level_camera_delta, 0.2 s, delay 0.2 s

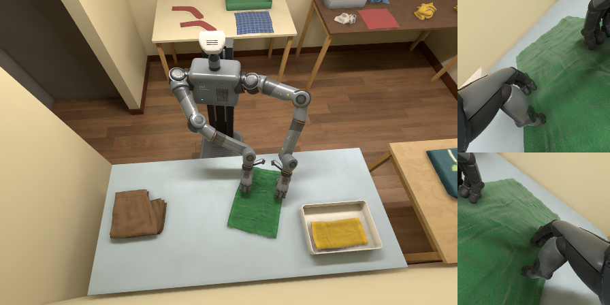R 116 1310 462, 3 100 -3, -20 -2 -98, 57, tips 17 10 124, 27 82 125, 6 84 125, -16 82 121. L 299 1310 430, -4 100 -1, 19 2 98, 57, tips 17 -10 123, 27 -83 124, 6 -84 125, -16 -82 121. Base. Camera 1329, 0 88 47, 100 0 0

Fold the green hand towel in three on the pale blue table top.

R500503499500500500473t501519498i500490500m500492500r500491500 L500503500500500500474t501483498i500511500m500508499r500508500 B500500500
